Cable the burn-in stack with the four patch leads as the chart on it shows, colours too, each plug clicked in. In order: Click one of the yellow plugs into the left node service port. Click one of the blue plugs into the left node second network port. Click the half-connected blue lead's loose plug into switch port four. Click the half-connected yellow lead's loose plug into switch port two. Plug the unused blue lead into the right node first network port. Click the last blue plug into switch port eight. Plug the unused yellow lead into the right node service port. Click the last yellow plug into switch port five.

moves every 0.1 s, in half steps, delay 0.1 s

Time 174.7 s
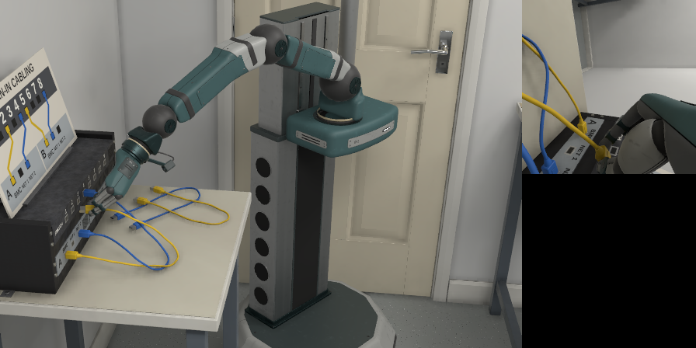C526 R413706620431572501498499400002t506533624i517556625m506545563e505641710

Rt505509498
hold
hold
hold
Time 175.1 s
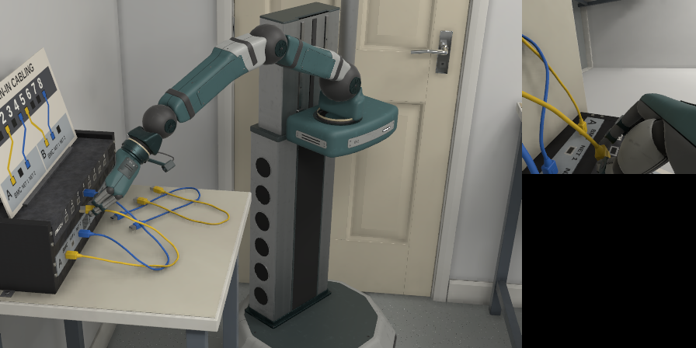C526 R413706620431572501498499400003t507533624i517557625m506545563e505641710

hold
hold
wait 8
R497500500492506496500m500500501
R496498498482514491500i501492497
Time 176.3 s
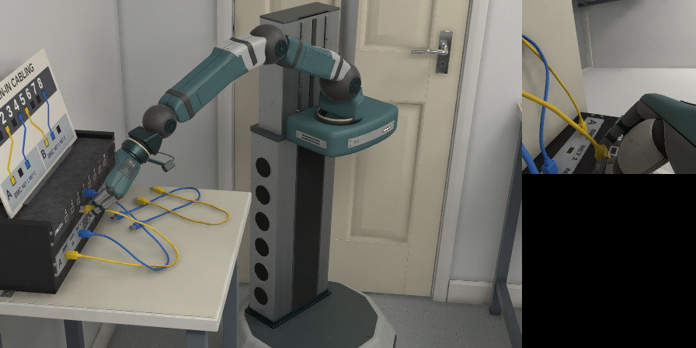C526 R413706620431572500498498400003t508533624i517557625m506545563e505641710

R494498499480516488500t504510498
R494498499480516488500
R494498499478516489500
R494498499478516489500
